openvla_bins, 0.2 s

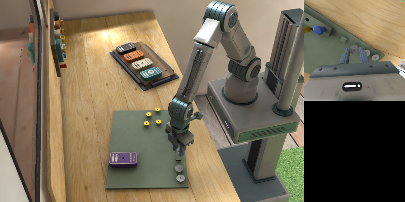R 105 195 1463, 1 75 66, 61 52 -59, 29. Base. Camera 1174, -1 -75 -66

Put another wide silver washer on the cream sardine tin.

123 95 127 128 128 128 65 128 128 128
